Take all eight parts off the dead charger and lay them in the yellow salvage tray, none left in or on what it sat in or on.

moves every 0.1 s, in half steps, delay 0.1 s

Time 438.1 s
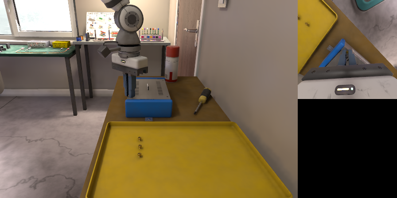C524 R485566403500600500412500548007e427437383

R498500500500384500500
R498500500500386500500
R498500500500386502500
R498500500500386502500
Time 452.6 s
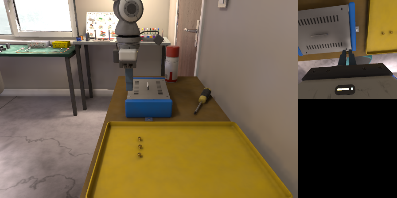C524 R486558401500600500489500401008e424432380

R515488455498602500500
R513494455498602500500
R511498459500602500500
R511500461500602500500
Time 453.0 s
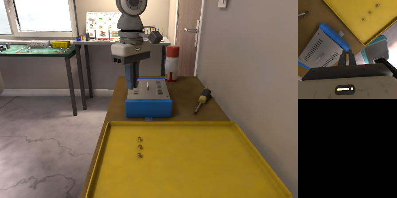C524 R488555391500600500425500434008e424431374

R511502461498602500500
R511502463498602500500
R511504463500604500500
R511508463500604500500
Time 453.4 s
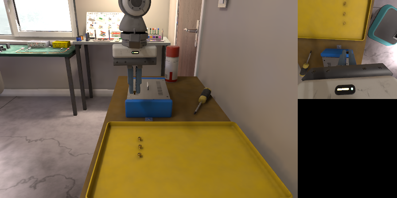C524 R491556383500600500400500502008e426431370

R509516463498602500500
R510522465498602500500
R510530467500604500500
R508538471500602498500
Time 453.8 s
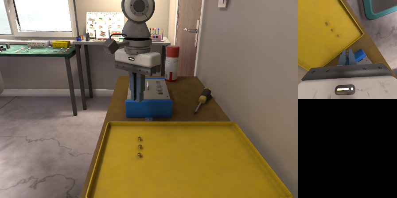C524 R493559376500600500428500570008e429435367

R506548477500596498500
R505554484500586500500
R503548490500554500500
R500536496500520500500
